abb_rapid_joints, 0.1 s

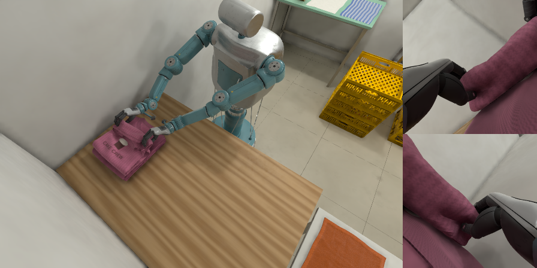R joints 73 13 -93 31 -68 -41 155, 809 -199 899, 89 3 -46, 46 1 89, 10, tips 19 38 123, 21 63 125, 4 63 125. L joints 71 -16 -94 15 -49 -53 133, 765 11 901, 89 8 -45, -45 -3 -89, 10, tips 12 -38 122, 22 -62 124, 5 -64 125. Torso joints 261. Base. Camera 922 646 1864, -36 -42 -83, -76 65 0
T_ROB_R: MoveAbsJ [72.9,13.0,-93.4,31.0,-68.0,-40.8,155.0], vmax, fine, tool0;
T_ROB_R: g_MoveTo 10.1;
T_ROB_R: Set_thumb [18.9,37.7,122.8];
T_ROB_R: Set_index [20.7,63.0,125.2];
T_ROB_R: Set_middle [4.5,62.6,125.2];
T_ROB_L: MoveAbsJ [70.6,-16.5,-94.3,15.0,-49.2,-52.9,132.6], vmax, fine, tool0;
T_ROB_L: g_MoveTo 10.0;
T_ROB_L: Set_thumb [11.9,-38.1,122.3];
T_ROB_L: Set_index [21.9,-62.0,124.5];
T_ROB_L: Set_middle [4.7,-64.1,125.0];
Set_torso [261.1];
Set_base [0.0,0.0,0.0];

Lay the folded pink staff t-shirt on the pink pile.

T_ROB_R: MoveAbsJ [72.6,14.8,-92.7,34.7,-66.8,-41.5,152.4], vmax, fine, tool0;
T_ROB_R: g_MoveTo 0.1;
T_ROB_R: Set_thumb [17.5,54.8,116.2];
T_ROB_R: Set_index [20.3,48.2,120.1];
T_ROB_R: Set_middle [4.7,55.1,122.0];
T_ROB_L: MoveAbsJ [70.4,-15.7,-94.0,17.2,-48.9,-54.0,131.3], vmax, fine, tool0;
T_ROB_L: g_MoveTo 0.0;
T_ROB_L: Set_thumb [18.0,-55.1,115.6];
T_ROB_L: Set_index [20.6,-49.5,120.0];
T_ROB_L: Set_middle [3.9,-57.9,122.3];
Set_base [0.1,0.0,0.0];
